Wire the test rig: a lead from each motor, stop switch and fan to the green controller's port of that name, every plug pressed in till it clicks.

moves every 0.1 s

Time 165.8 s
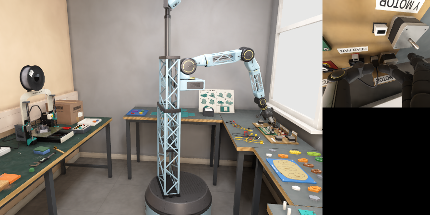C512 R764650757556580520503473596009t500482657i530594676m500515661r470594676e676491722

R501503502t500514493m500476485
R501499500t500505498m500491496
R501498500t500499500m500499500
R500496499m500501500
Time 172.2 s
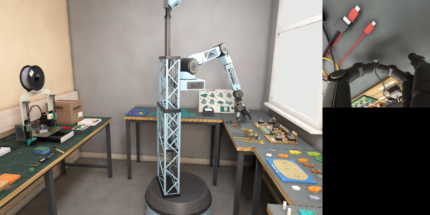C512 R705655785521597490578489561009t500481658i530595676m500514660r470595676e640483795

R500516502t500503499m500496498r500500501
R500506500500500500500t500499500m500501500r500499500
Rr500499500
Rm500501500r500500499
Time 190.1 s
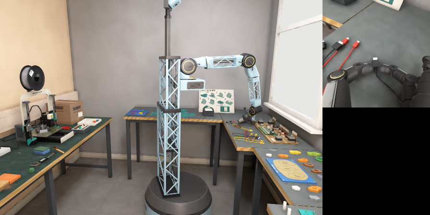C512 R707658788490565575596488524010t500481657i530621660m500515660r470625657e678504718

R499497500t500504499i500495504m500493497r500495504e500498504
R499494500i500496503r500493506
R499487500t500505498i500496503m500492496
R500484500t500506497i500496503m500491495r500494505
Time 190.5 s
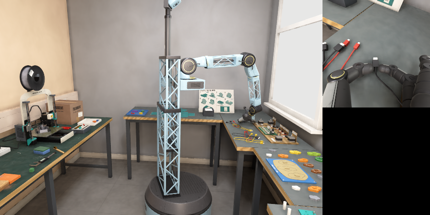C512 R707656788490565575596488524010t500482658i530617663m500515660r470618662e678501719

R501488500i500493505m500490495r500494504
Rt500507497i500492505m500489495r500494504
Rt500507496i500492505m500488494r500494504
R500499500t500508496i500492505m500487493r500492505
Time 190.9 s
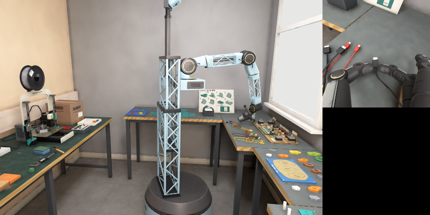C512 R707653788490565575596488524009t500482658i530608669m500515660r470611667e678498719

Ri500492505r500492505
Rt500509495i500493504m500486492r500492505
Ri500494503r500493504
R500491499497499499500
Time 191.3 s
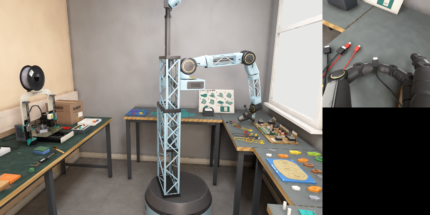C512 R707652788490565575596488524009t500482658i530600674m500515660r470602673e678498719

R501476498493498497500i500496502r500496502
R504464495487496495500t500510494i500497501m500484491r500497501
R506462490480494492500t500511494m500482490r500497501e481438524
R509464486476492490500t500512493i500500499m500481489e477439525
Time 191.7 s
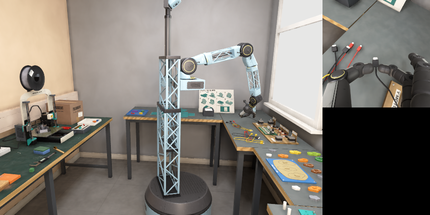C512 R709640785492578561594485531009t500482658i530595676m500515660r470597675e673479726

R513468479474490488500i500503499r500501499e475447533
R517473475472488486500t500513493i500504498m500480488r500503498e473456543
R519481472472486485500t500513492i500505498m500479487r500504498e474468546
R520487469474484484500t500514492r500504498e476479548
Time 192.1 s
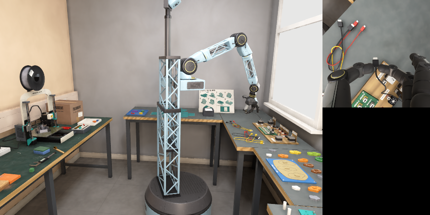C512 R716630774502596528584483552009t500482658i530599674m500515661r470599674e662460739

R522492466476482482500m500478486e478488549
R521496466477481481500t500514491e480495547
R521498465479480480500t500515491m500477485
R522500463482478480500
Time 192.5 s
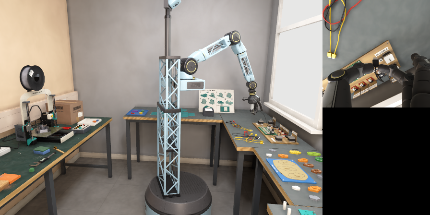C512 R725627759525597501561484578009t500482658i530601673m500515661r470601673e655457754

R522502460485477479500t500516490i500499500m500475484r500499501
R522504458487477478500
R521505458489478477500i500498501m500474483r500498501
R521508460491479477500t500517489m500473482r500498501
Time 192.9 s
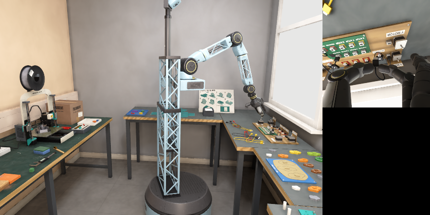C512 R736628742554584497526486595009t500482658i530600673m500515661r470600674e660460748

R518519466494482479500
R514531473496484481500t500518488i500498501m500472480r500498501
R508535483497489486500e523552484
R503532493t500519488i500497501m500471480r500497501e515540492
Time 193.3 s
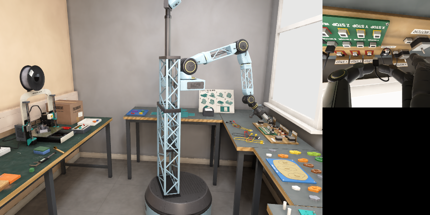C512 R742638732573568507501489599009t500482658i530598675m500515661r470598675e670478739

R500521498e507524500
R499509500500499499500i500497501r500497501
Rt500515490i500496502m500476484r500496502
Rt500512492i500493503m500481488r500493503
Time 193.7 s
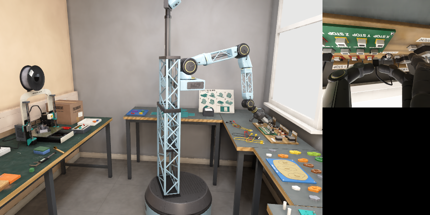C512 R742644731575566508499489599009t500482659i530595676m500515661r470595676e672484739

Rt500509494i500495502m500485491r500495502
R499503499500501500500i500499500r500499500
R498507498499501499500i500503499r500503499
R498506499499501499500
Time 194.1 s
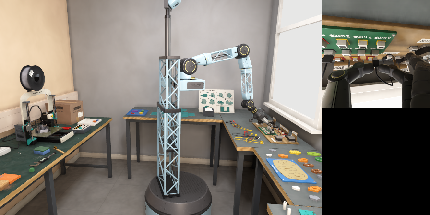C512 R742645731575566507500490599009t500482658i530591677m500515661r470591677e672485739

R499503500
hold
hold
R500500499501498500500
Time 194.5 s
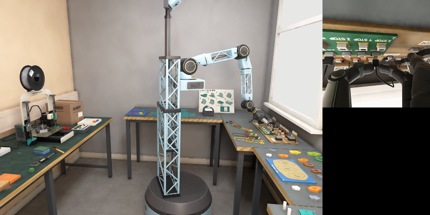C512 R742646731575565506500490600009t500482658i530593677m500515661r470593677e672486740

R500501500501497500500
R500501499501498500500t500510494i500501500m500483490r500501500
R500502500t500509494m500485491
R499503501
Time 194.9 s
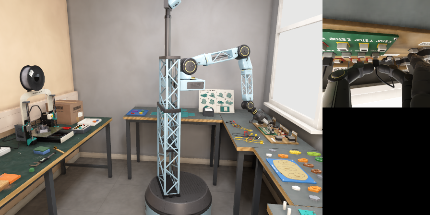C512 R742646731575565509497489599009t500482658i530594677m500515661r470594677e673487738

R499503500
Rt500510494m500483490
R500502500t500512493m500481488
Rt500514492m500478486
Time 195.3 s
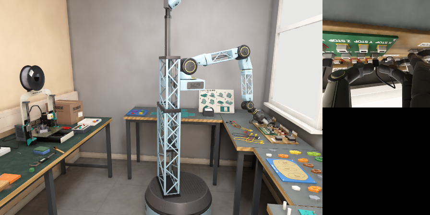C512 R742647731575565509497489599009t500482658i530594677m500515661r470594677e673487738

Rt500515490m500475483
Rt500518489m500472480
R500501500t500519488m500470479
R500499500
hold
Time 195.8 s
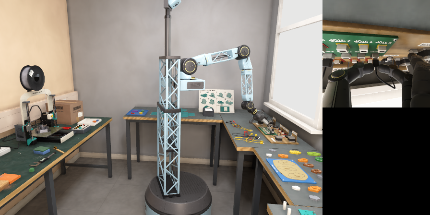C512 R742647731575565509497489599009t500482658i530594677m500515661r470594677e673487738

R501500501t500517488m500472480
Rt500514491i500497501m500477485r500497501
R500502501t500511493i500495502m500482489r500496501
R501503501501500504500t500512493i500497501m500481488r500497501
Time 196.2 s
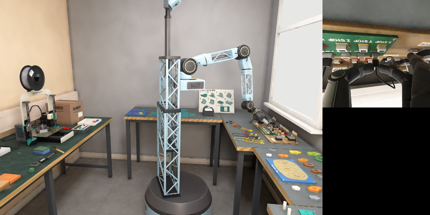C512 R742647731575565509497489599009t500482658i530592677m500515661r470592677e673487738

R501504500501500507500t500514492i500501500m500478486r500501500
Rt500515490i500503499m500475483r500503499
Rt500517489m500473481
Rt500518488i500501499m500471479
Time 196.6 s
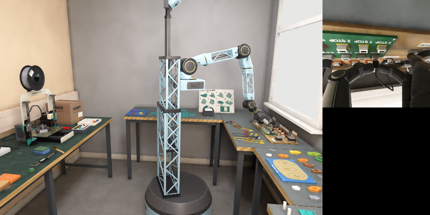C512 R742647731571570510498488599009t500482658i530593677m500515661r470593677e673485736

Ri500501499
R500501501501500501500
R499501502501501505500
R499500502501503509500
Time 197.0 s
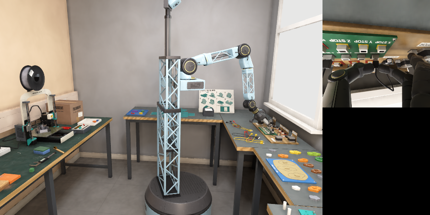C512 R742647731569572510499487599009t500482658i530594676m500515661r470594677e672484735

R499500502502504511500
R499500501503504511500
R500500501503504511500
R500499501502504511500
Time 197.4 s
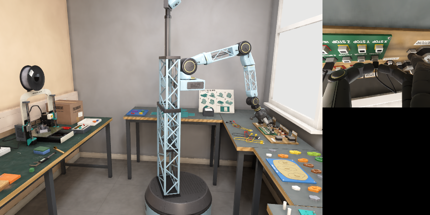C512 R741647731558581508507485599009t500482658i530594676m500514661r470594677e672479731

R499500501501503507500
R500500501501501503500
Rt500517489m500473481
Ri500499500m500474482
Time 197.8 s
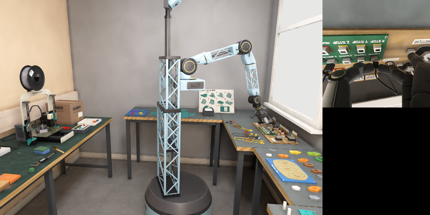C512 R741647731553585508511484598009t500482659i530594676m500514661r470594677e672477728

Rt500514491i500499501m500478486r500499500
Rt500513492i500497501m500479487r500497501
R500500500t500511493m500482489
R499499500499500500500t500513492i500499500m500480487r500501500
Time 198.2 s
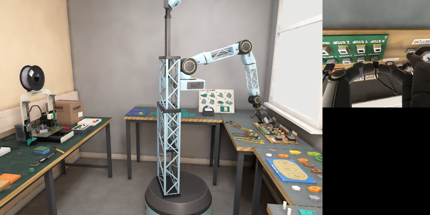C512 R741647731553585508511484598009t500482659i530591677m500514661r470592678e672477728

R499499500495500499500t500512492r500501500
R500500500491500498500t500509494i500501500m500485491
R501500501493500498500t500510494i500502500m500484490
Rt500512493m500481488r500501499
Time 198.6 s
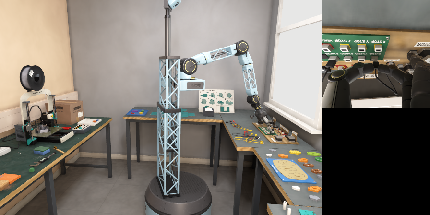C512 R741647731554584501510493599009t500482658i530593677m500514661r470593677e670478740

R500500498t500511493m500482488
Rt500509494m500485491
hold
Ri500500499
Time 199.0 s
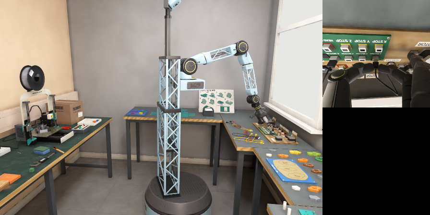C512 R741647731554584500510493599009t500482658i530593677m500514661r470594676e669478741

Ri500501499
hold
hold
R500501500499500500500
R501502501498500500500
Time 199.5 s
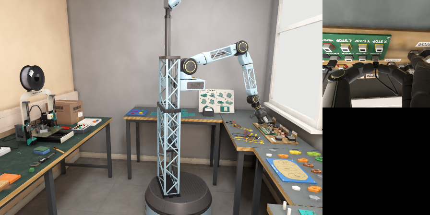C512 R741647731555584500510493599009t500482658i530594676m500514661r470594676e669479742

R500502501
R500502500t500511493m500483489r500501500
R500502499t500513492m500480487
Rt500515491m500477485
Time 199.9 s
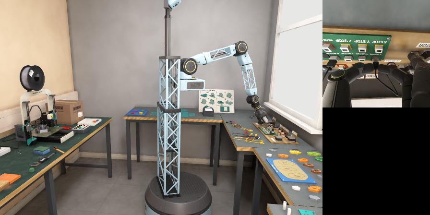C512 R741647731555584499510495599009t500482658i530594676m500514661r470595676e669479744

Rt500516490m500475483
Rt500518488m500472480
R500502500500500501500t500519487m500471479
R501502500501500506500
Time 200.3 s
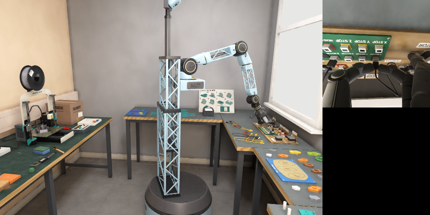C512 R741648731554584499510495599009t500482658i530594676m500514661r470595676e669479744

R501501500501500511500
R502500499502500513500
R501500499502500513500
R501500499502500514500t500517489m500474482r500499500
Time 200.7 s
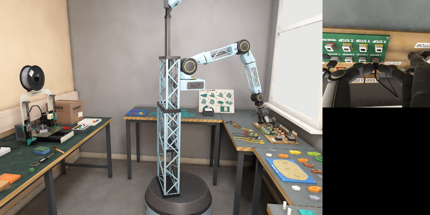C512 R741648731539592500511495599009t500482658i530594676m500514661r470595676e670476733

R501500499502500513500t500519488m500471480
R501500499502500508500
Rt500519487
hold
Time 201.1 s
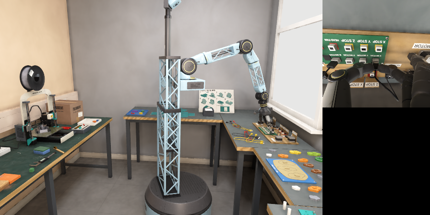C512 R741647731528596502512495599009t500482659i530594676m500514661r470594676e672476724

hold
hold
R499487501500501501500
R497474505500502503500
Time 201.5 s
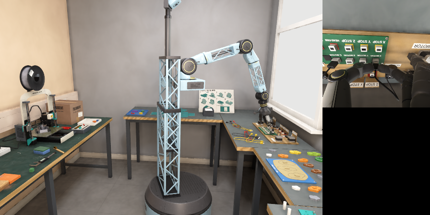C512 R741646731527596502512495599009t500482659i530594676m500514661r470594676e671475724

R489469520500505508500t500518488m500474483
R479475537501509515500t500515490i500498501m500479486r500498501
R473485550503512520500t500514490i500499501m500479487r500499501
R470493554506514523500t500516489m500477485e501506511
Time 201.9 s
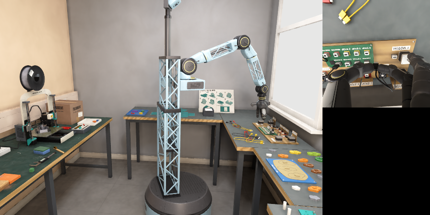C512 R733635745510600501525496597009t500482659i530593677m500514661r470593677e668467729

R468499554511515525500t500518488i500501500m500474483r500501500e508517495
R468501553516516525500t500519486m500472480r500501499
R469503550521516524500
R471505547524516523500
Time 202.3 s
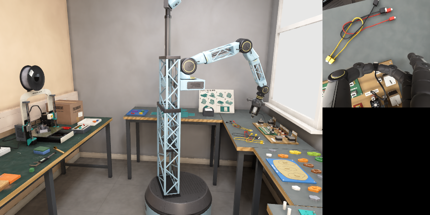C512 R718635767477595522548491587009t500482659i530594677m500514661r470594677e672475723

R473511544527515523500e516552449
R474518541529514521500e514560458
R480527532526512517500e512567471
R486533524523509514500e508570482
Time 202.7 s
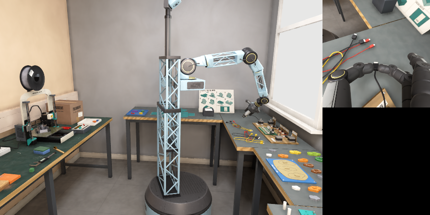C512 R707641785460570559568479570009t500482659i530594677m500514661r470594676e678498708

R489536517520508511500e505569488
R494536509514506508500e500558492
R497529503508503504500t500512492m500482489
R499516501t500502499m500496499
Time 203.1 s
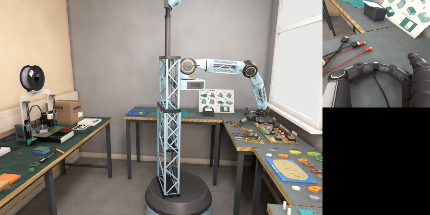C512 R704655790457551574576475560009t500482659i530594677m500514661r470594676e679522705

R500505500501501500500t500499500m500501500
hold
Rt500498500
Ri500504498m500502500r500504498
